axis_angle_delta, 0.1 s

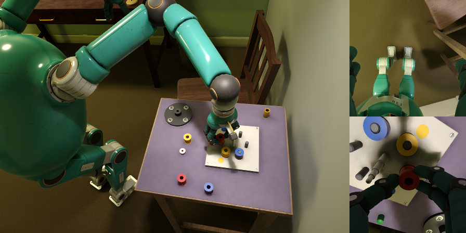R 254 -646 62, 0 2 -100, -83 56 2, 18, tips 0 -18 145, 12 17 146, -12 17 147. L 432 -77 208, 0 0 -100, 0 -100 0, 126, tips 0 75 145, 12 -74 147, -12 -74 147. Base. Camera -117 -849 768, 41 43 -80, 59 -79 -13

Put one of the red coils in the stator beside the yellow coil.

right position: 0.0 0.0 -0.5; gripper: 0.4; thumb: 0.0 1.3 -0.5; index: 0.0 -0.9 -0.3; middle: 0.0 -1.1 -0.4
left position: 0.0 0.0 0.0
base: 0.0 0.0 0.0
